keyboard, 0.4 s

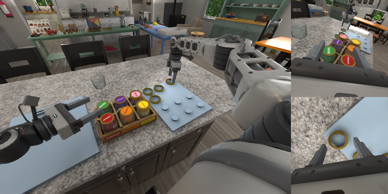R 165 373 609, 0 100 0, 7 0 -100, 74. L -190 287 277, 63 14 76, 77 0 -64, 77. Base. Head -35 42. Camera 426, 0 66 75, 100 0 0

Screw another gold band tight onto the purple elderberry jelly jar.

R> f26 w3
